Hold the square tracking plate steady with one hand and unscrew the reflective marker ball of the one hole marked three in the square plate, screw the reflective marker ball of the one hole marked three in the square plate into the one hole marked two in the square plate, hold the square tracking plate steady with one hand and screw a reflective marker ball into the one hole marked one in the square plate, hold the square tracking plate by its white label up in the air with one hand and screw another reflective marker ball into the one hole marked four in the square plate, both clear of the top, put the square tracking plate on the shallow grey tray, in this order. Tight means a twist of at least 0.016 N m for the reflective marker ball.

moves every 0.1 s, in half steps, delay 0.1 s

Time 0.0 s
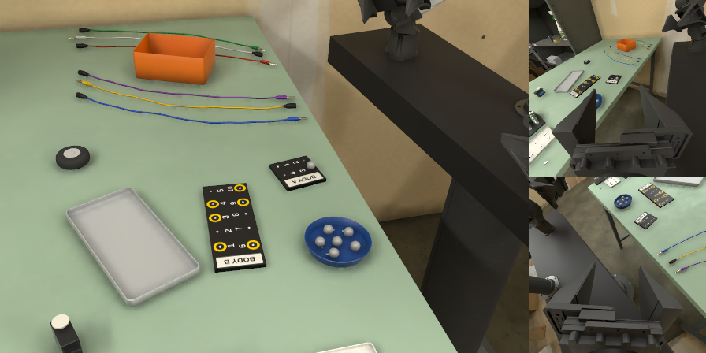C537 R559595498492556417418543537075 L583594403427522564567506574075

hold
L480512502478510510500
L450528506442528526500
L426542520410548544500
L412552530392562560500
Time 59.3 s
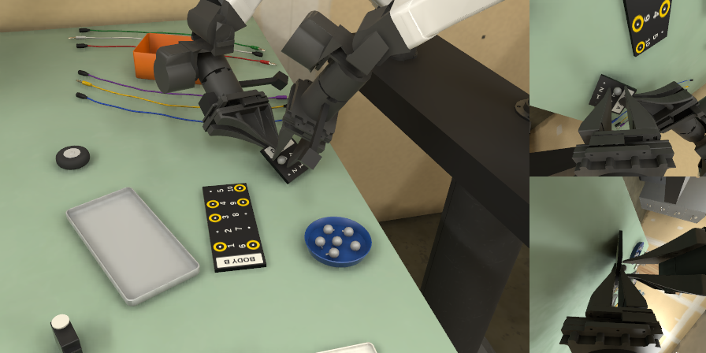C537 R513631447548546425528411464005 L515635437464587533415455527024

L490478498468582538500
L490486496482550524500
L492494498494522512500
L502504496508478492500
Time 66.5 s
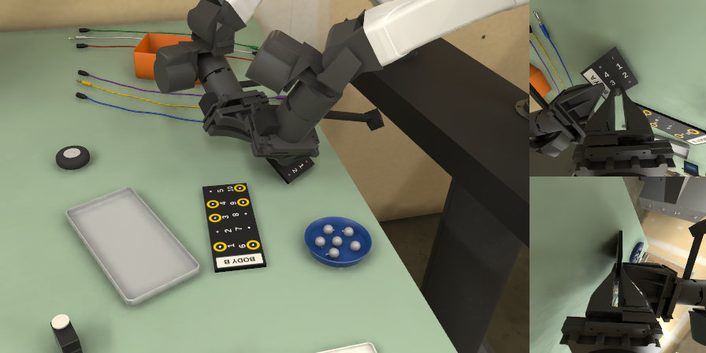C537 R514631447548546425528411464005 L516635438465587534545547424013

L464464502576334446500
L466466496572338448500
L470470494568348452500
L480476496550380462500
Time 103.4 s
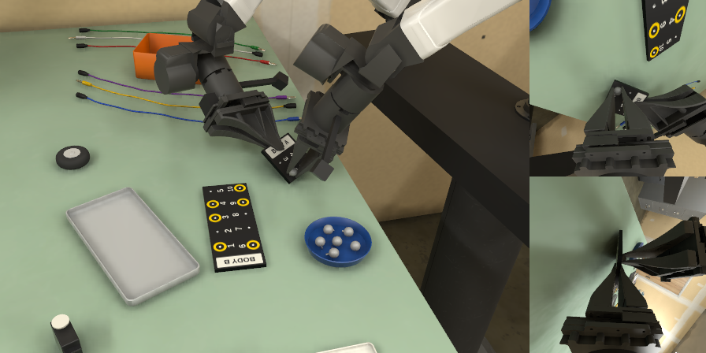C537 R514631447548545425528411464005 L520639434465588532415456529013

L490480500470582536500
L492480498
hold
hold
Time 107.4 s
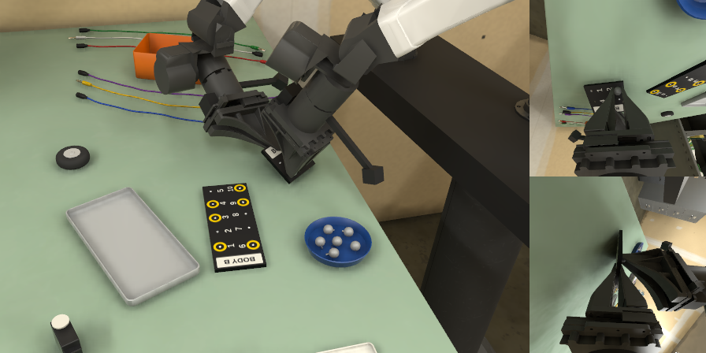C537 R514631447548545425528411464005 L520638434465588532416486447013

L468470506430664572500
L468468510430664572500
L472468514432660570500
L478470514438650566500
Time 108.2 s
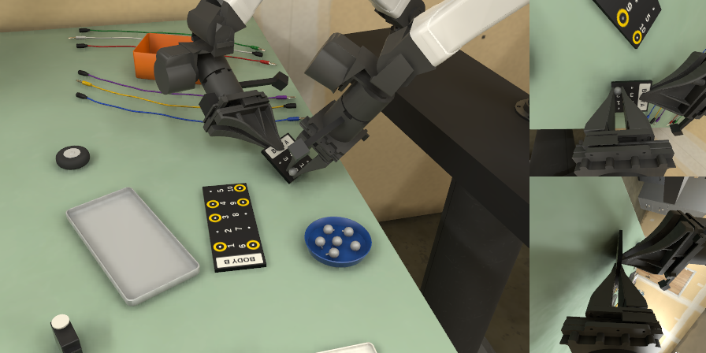C537 R514631447548545425528411464005 L519639434465588531433453557013

hold
L506498502516468486513
L518516504532422464500
L526518506546382448500
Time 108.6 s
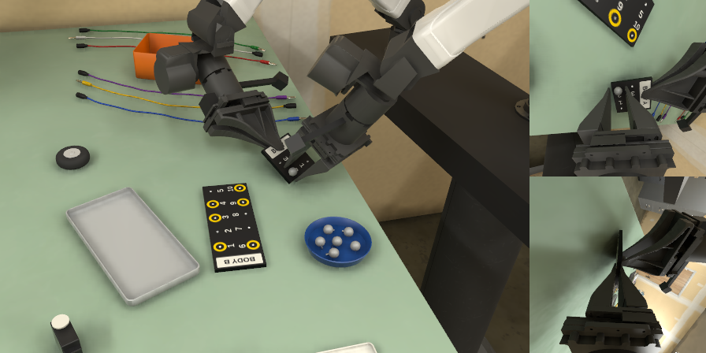C537 R514631447548545425528411464005 L520639434465588531430453554026

L524516508554356440500
L526518506560344434500
L530518502562336432500
L528516502564334430500
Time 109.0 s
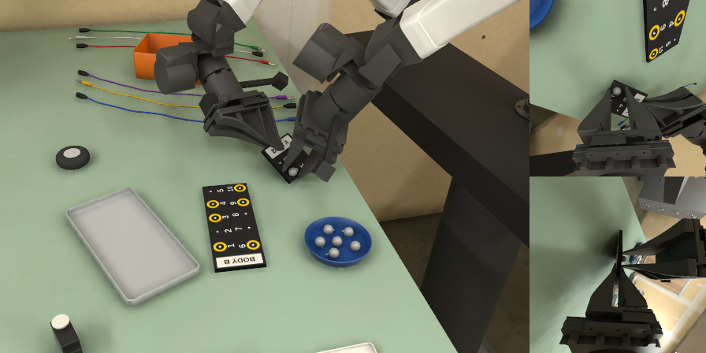C537 R514631447548545425528411464005 L520639434465588532406466490026

L524514504564334430500
L516510504564334432500
L512508508564336434500
L508506514566336434500
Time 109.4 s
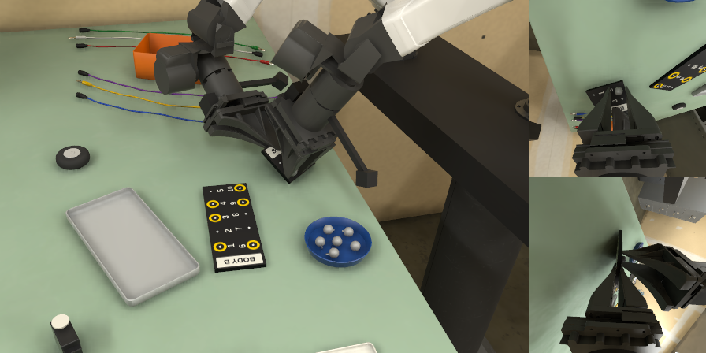C537 R514631447548545425528411464005 L520639434465588532435501424026

L504506518568338436500
L500510518568338436500
L496510518568338438500
L486490516572340442500
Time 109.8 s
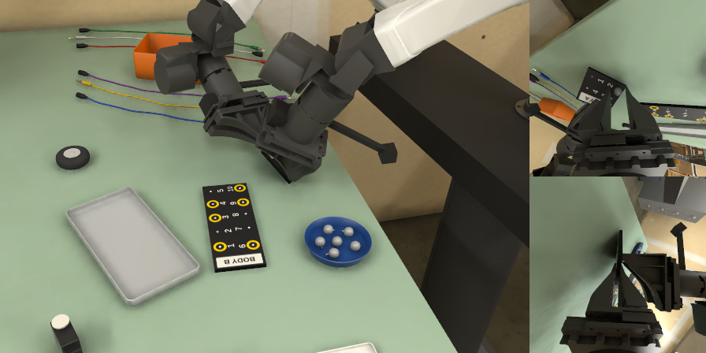C537 R514631447548545425528411464005 L520638434465588532504535407026

L478472514574340448500
L480470510572344448500
L478464506568354454497
L482460506554384466500
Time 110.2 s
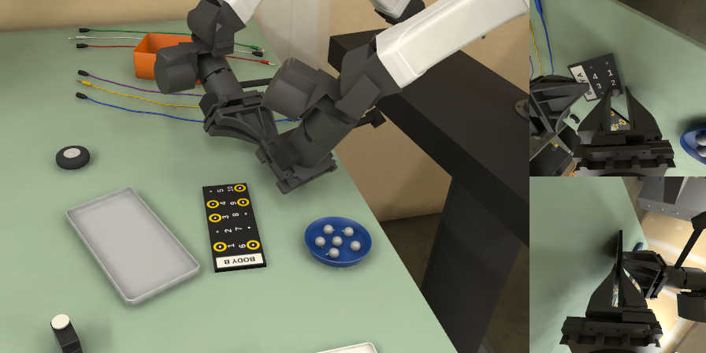C537 R514631447548545425528411464005 L520640434466589531570546446023

L488466504538418478497
L492480504524450486500
L494496504512478494497
L504508504494524506500
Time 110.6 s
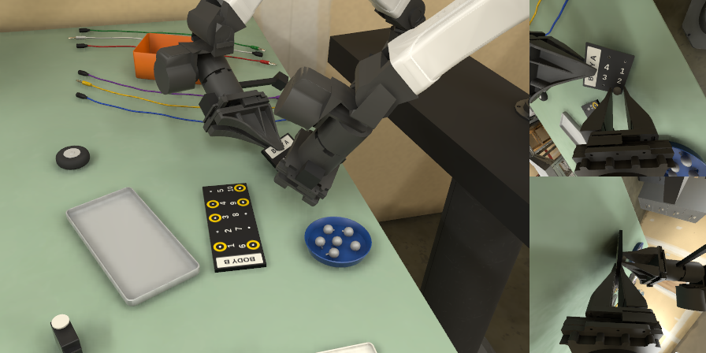C537 R514631447548545425528411464005 L520639435465588532588543477017

L514518504474568518497
L518522500458608532500
L518524492446636540497
L514524488438654546500
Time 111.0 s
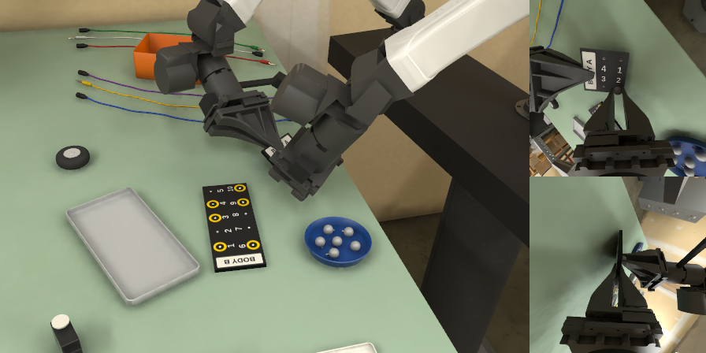C537 R514631447548545425528411464005 L520639435465588532570547446013

L510524486434664550500
L506522484432666554500
L500518484430668556500
L492502486430666560500
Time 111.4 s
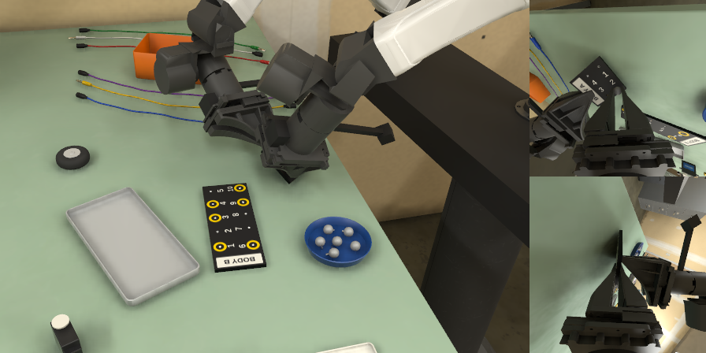C537 R514631447548545425528411464005 L520638435465588532503536407013

L486484488428664566500
L478478490428664568500
L472474494428664572500
L468472498428664572500
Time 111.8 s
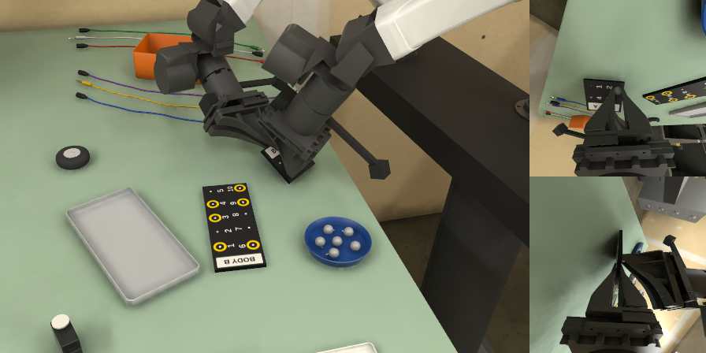C537 R514631447548545425528411464005 L520638434465588532427496432013

L466472502430664572500
L466470506430664572500
L468470510430664572500
L472470512432660572500
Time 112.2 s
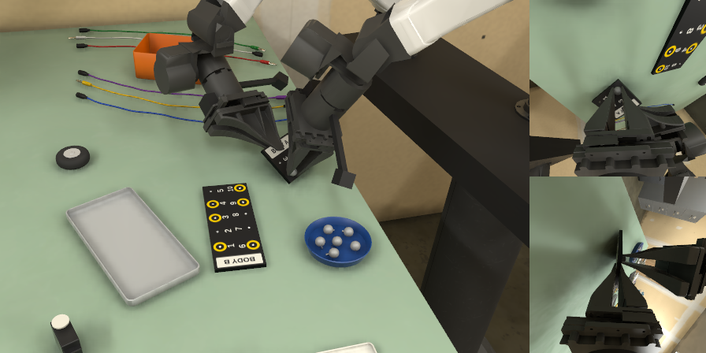C537 R514631447548545425528411464005 L520639434465588532406466492013

L476472514438650568500
L482476506454618554500
L488480498470582538500
L490480496
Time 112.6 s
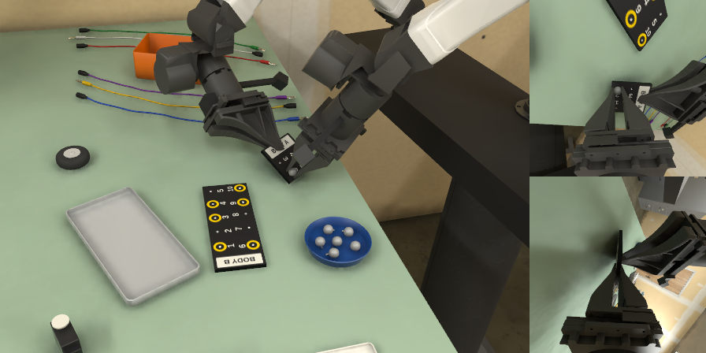C537 R514631447548545425528411464005 L519639434465588532431453555013

hold
hold
L504500500512466488513
L516516500528420466500
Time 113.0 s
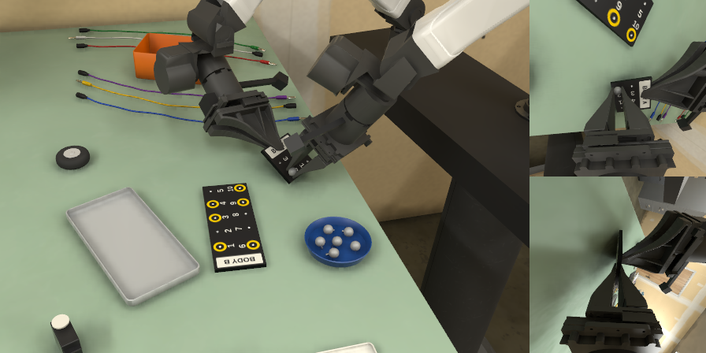C537 R514631447548545425528411464005 L519639434465588532436452560013

L522520500542380450500
L524520498550354440500
L526520498556342436500
L524518498560334432500
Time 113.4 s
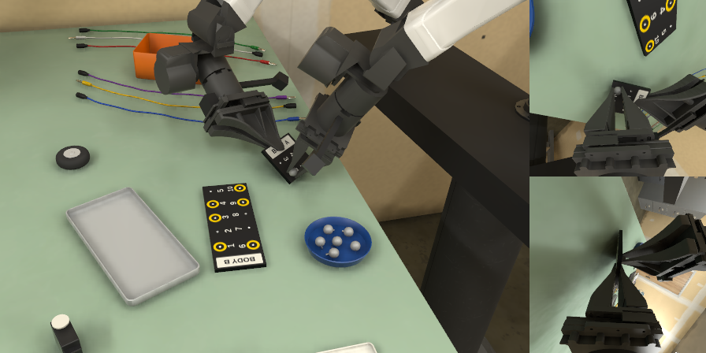C537 R514631447548545425528411464005 L519639435465588532407463500026

L524516500562332432500
L522512502564332432500
L518508504564334432500
L514508508566336434500
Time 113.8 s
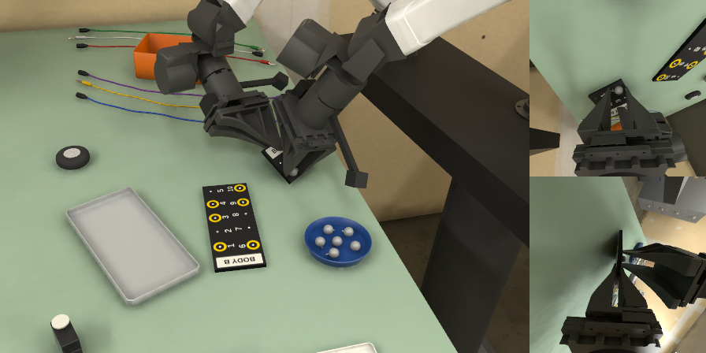C537 R514631447548545425528411464005 L520639434465588532423492437026

L508506514566338434500
L504506518566340436500
L500510518568340436500
L496508518568338438500
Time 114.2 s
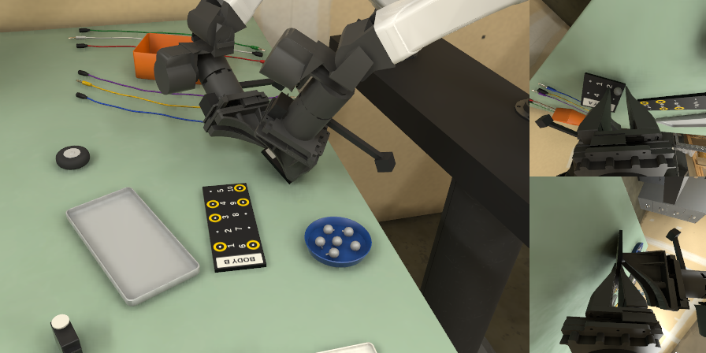C537 R514631447548545425528411464005 L520639434465588532485528405026

L486488516572340442500
L480472512574340448500
L480468510572344448500
L478464506568354454497
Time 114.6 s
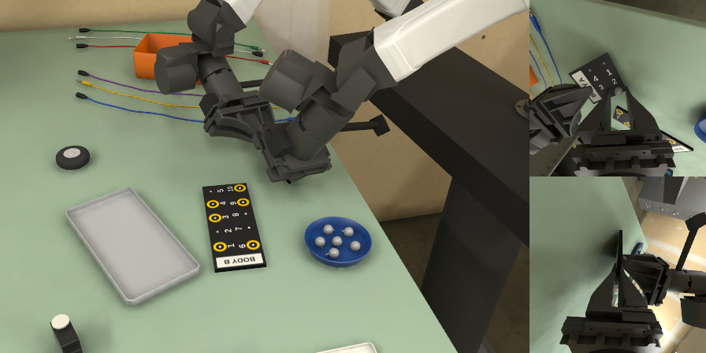C537 R514631447548545425528411464005 L520640434466588532564547439024

L482460506552384466500
L488468504538420478497
L494482504524452486500
L496496504512478494497
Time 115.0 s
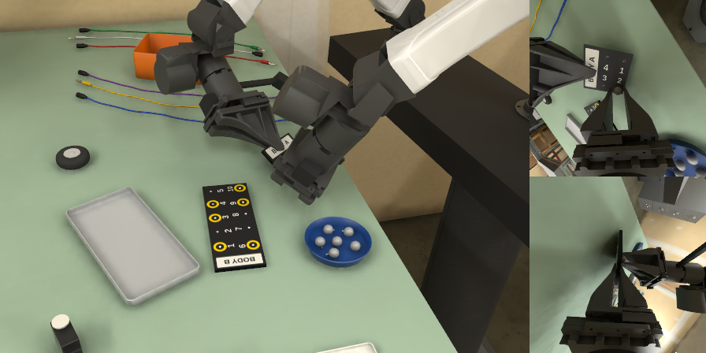C537 R514631447548545425528411464005 L520639435465588532586543474020

L506508504492524506500
L516518504474568518497
L518522498458610532500
L516524492446636540497
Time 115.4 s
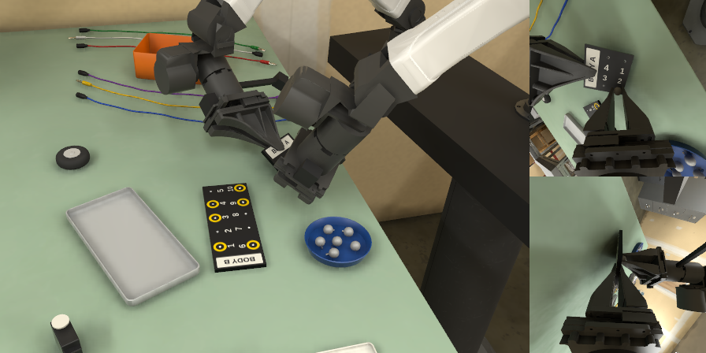C537 R514631447548545425528411464005 L520639435465588532579546459014

L514522488438654546500
L510522484434662552500
L504522484432666554500
L498516484432668556500
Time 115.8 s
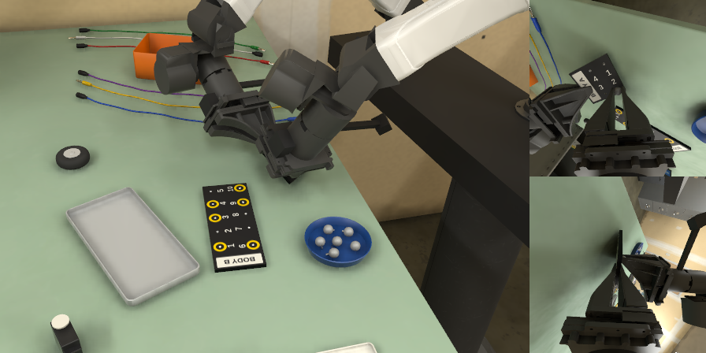C537 R514631447548545425528411464005 L520639435465588532522541411013

L490500486430666560500
L484482488430664566500
L476476492428664568500
L472474496428664572500
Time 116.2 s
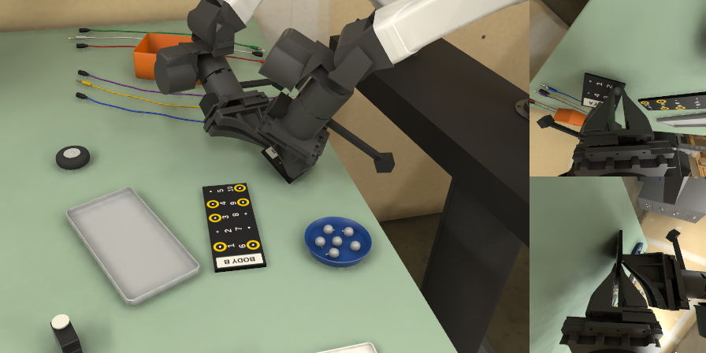C537 R514631447548545425528411464005 L520638434465588532448510415013

L468472500428664572500
L466470504430664572500
L466468508430664572500
L468468512432664572500
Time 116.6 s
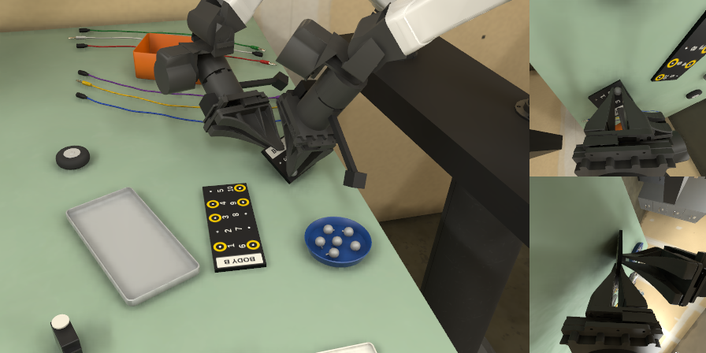C537 R514631447548545425528411464005 L520639434465588531406469483013

L470468514434660570500
L474470516438650566500
L482474508454618552500
L488478500470582538500
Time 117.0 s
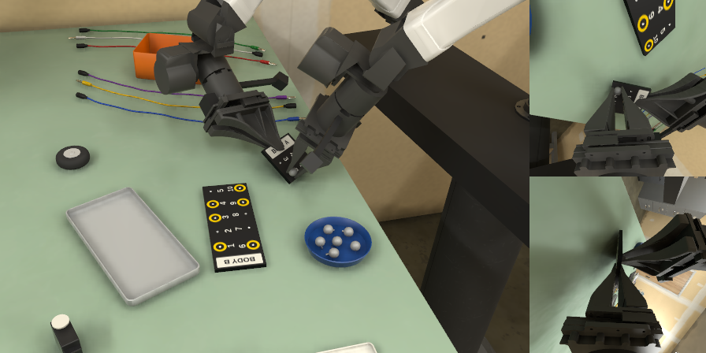C537 R514631447548545425528411464005 L519639434465588531423454544013

L490480498
hold
L492478500498516512500
hold
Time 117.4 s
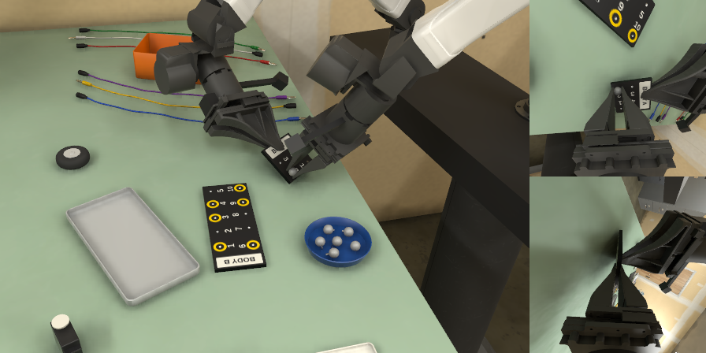C537 R514631447548545425528411464005 L519639434465588531436453561013

L494482502504500504513
L506498502516466486500
L520514504530426466500
L526518504542388450500
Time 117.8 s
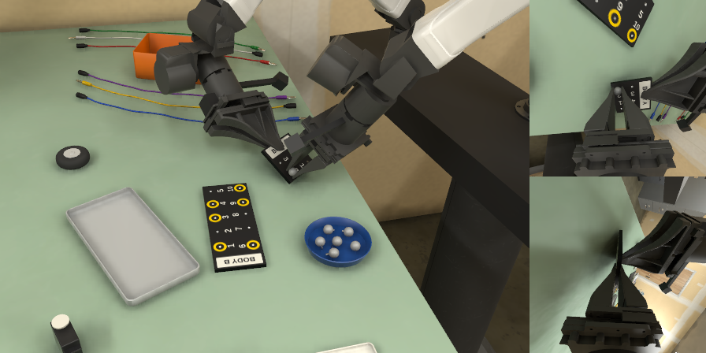C537 R514631447548545425528411464005 L520639434465588532431453555013

L528518500550360440500
L526516498556344436500
L528516496560334432500
L526516498564330430500
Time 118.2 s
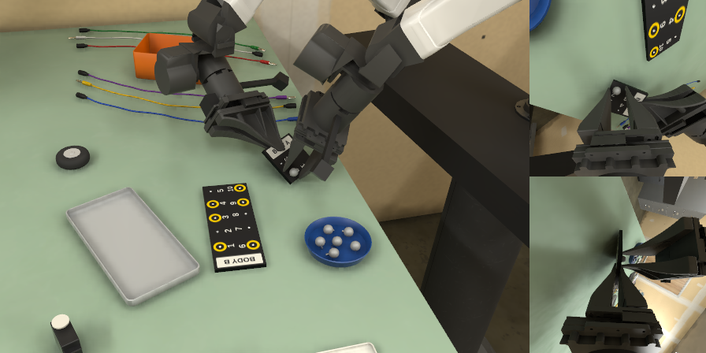C537 R514631447548545425528411464005 L520639434465588532406466493026

L522514502564330432500
L516512504564332432500
L512508510566334434500
L508506516566336434500
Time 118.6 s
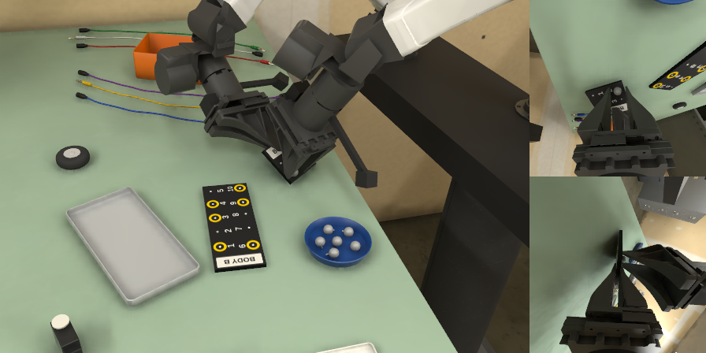C537 R514631447548545425528411464005 L520639433465588531434500425026

L504506520568336436500
L500510518568336436500
L496510516570338438500
L486490514572338442500
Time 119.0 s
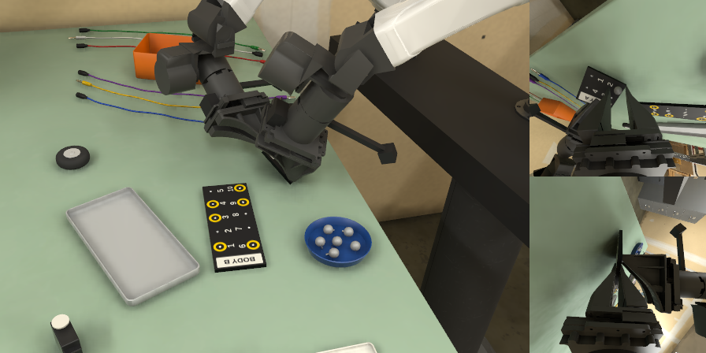C537 R514631447548545425528411464005 L519638434464588532513538409026

L478472512574340448500
L480470510572344448500
L478464508568354454497
L484462508554384466500
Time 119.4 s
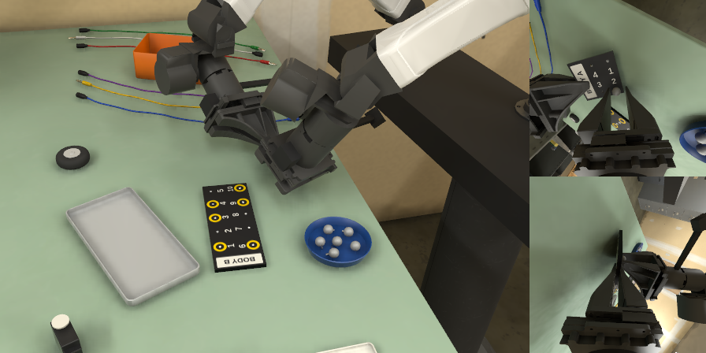C537 R514631447548545425528411464005 L520640434466589531570546446026

L490468504538418478500
L494482504526448486497
L496496504512478494500
L504508504494522506497
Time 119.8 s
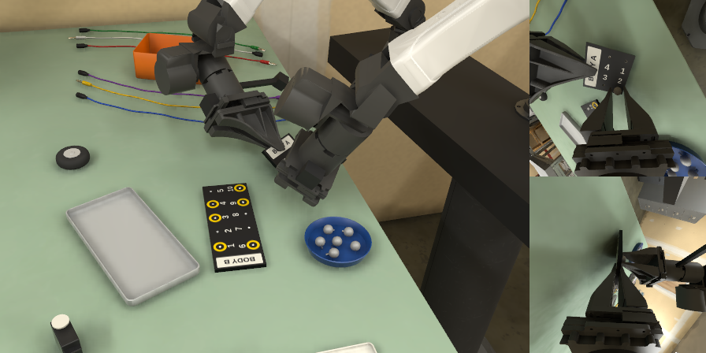C537 R514631447548545425528411464005 L520639434466588531588542477020

L514516504474568518500
L516520500458610532497
L514522492446636540500
L514522488438654546497
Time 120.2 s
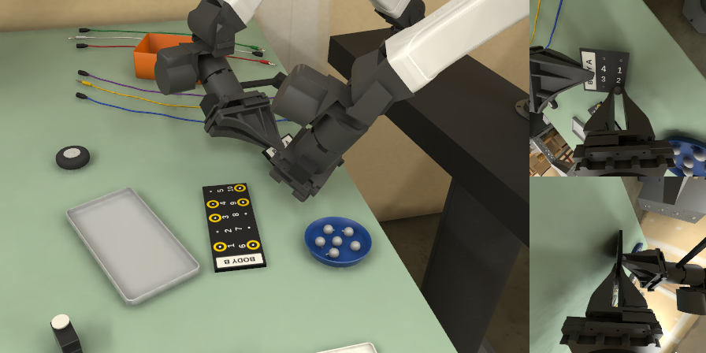C537 R514631447548545425528411464005 L520639435465588532570547446014

L510522484434662552500
L504520484432666554500
L498516484432668556500
L492500486430666560500
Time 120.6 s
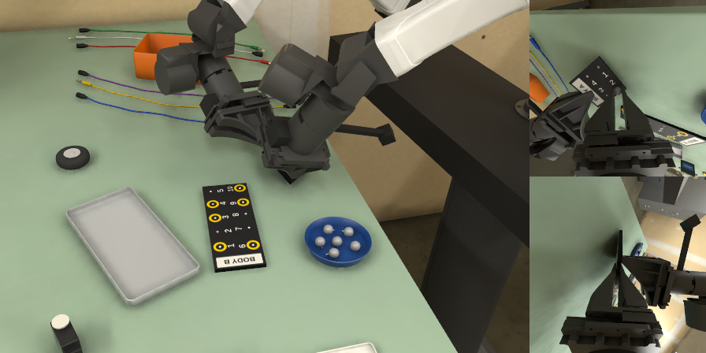C537 R514631447548545425528411464005 L520639434465588532504535407013

L486482488428666564500
L478476492428664568500
L472474494428664570500
L468472498430664572500
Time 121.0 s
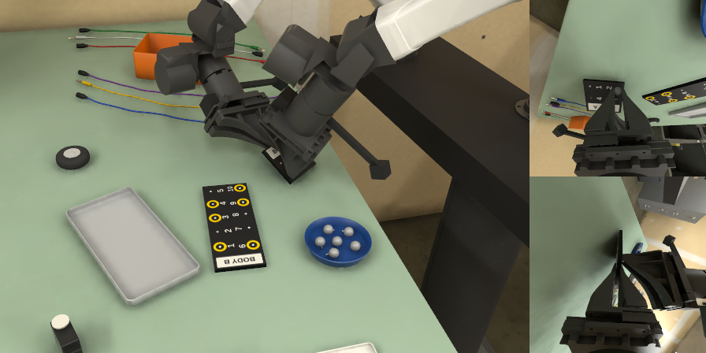C537 R514631447548545425528411464005 L520639434465588532433500425013

L466470502430664572500
L466468506430664572500
L468468510430664572500
L470468512432660570500
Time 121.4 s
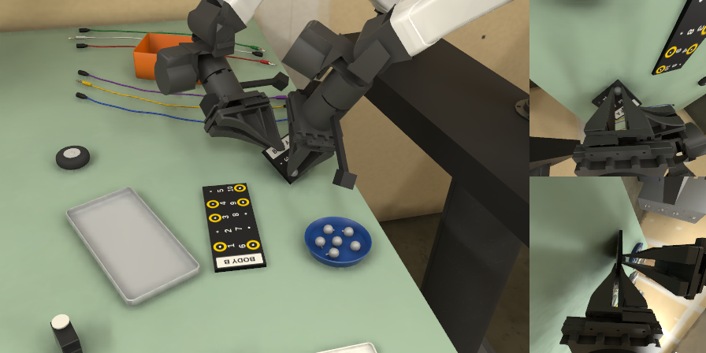C537 R514631447548545425528411464005 L520639434465588532406466492013

L474470514438650566500
L482474506454618552500
L488478498470582538500
L490478496
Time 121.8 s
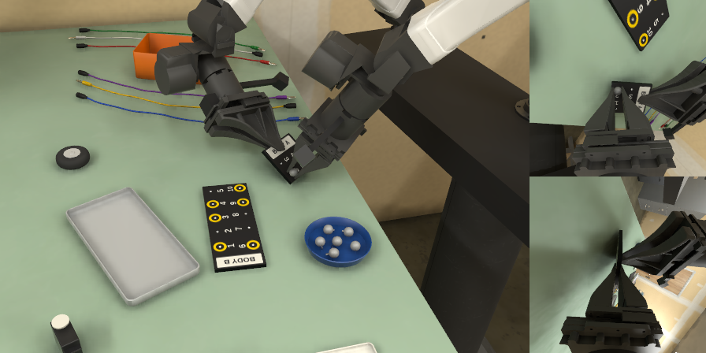C537 R514631447548545425528411464005 L520639434465588531428454552013

hold
hold
L504496502514466488513
L518512502530422466500
